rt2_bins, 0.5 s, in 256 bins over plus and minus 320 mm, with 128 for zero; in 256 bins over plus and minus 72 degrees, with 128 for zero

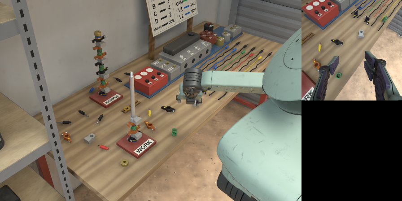R 694 -271 887, 42 -41 -81, -66 -75 3, 64. Base. Camera -7 503 1674, 62 -50 -61, -63 -78 0

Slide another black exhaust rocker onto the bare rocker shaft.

0 149 77 118 125 126 136 119 128 128 128
